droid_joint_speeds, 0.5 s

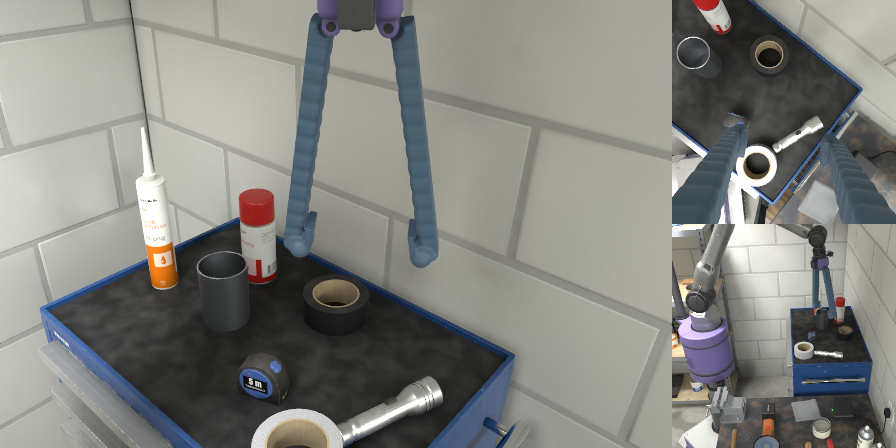R joints 56 23 93 4 59 -45, 443 -581 296, 10 -5 -99, -23 -97 3, 118. Torso joints 286. Camera -143 -500 650, 87 -8 -49, -7 -100 2

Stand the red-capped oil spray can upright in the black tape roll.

[-0.31, 0.03, 0.08, 0.02, -0.24, 0.53, 0.42, 0.000]
